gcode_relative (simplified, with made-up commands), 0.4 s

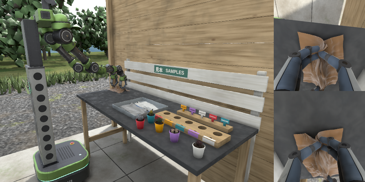R 730 -57 850, -2 0 -100, -100 -1 2, 0, tips 0 -3 140, 12 8 144, -12 8 144. L 711 116 849, -2 0 -100, 100 1 -2, 0, tips 0 6 141, 12 -8 144, -12 -7 144. Base. Camera -306 -1740 1320, 57 78 -25, 81 -59 -1

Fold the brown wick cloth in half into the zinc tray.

T1 G91 G1 X-4.8 Y-1.0 Z26.1 A-0.2 B-0.5 C0.0 S0.0
T2 G91 G1 X-1.2 Y-0.5 Z25.3 A0.0 B0.0 C0.0 S0.4
